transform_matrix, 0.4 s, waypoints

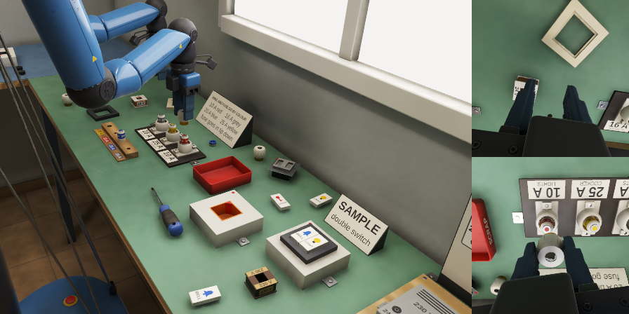R 456 -16 131, 0 0 -100, -18 98 0, 34. L 537 341 119, 0 -1 -100, -1 -100 1, 38. Base. Camera -30 -1014 635, 48 72 -50, 84 -54 4
right matrix: -0.984 -0.179 -0.001 0.456 -0.179 0.984 -0.005 -0.016 0.002 -0.005 -1.000 0.131; gripper: 0.034
left matrix: 1.000 -0.006 -0.001 0.537 -0.006 -1.000 -0.006 0.341 -0.001 0.006 -1.000 0.119; gripper: 0.038
base: 0.000 0.000 0.000

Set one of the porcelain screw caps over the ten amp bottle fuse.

right matrix: -0.984 -0.179 0.002 0.453 -0.179 0.984 0.001 -0.020 -0.003 0.001 -1.000 0.132; gripper: 0.000
left matrix: 1.000 0.000 0.000 0.535 0.000 -1.000 0.000 0.337 0.000 0.000 -1.000 0.122
base: -0.001 -0.002 -0.001
